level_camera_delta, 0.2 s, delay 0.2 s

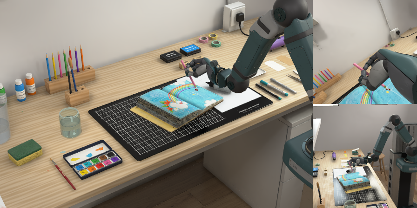R 88 939 1674, -93 29 22, 20 -9 98, 0, tips 18 37 106, 19 54 108, 6 45 63. Camera 1832, -1 55 84, 100 2 0

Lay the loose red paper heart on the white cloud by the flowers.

R481483448498492533500t501513494i504484487m500500500
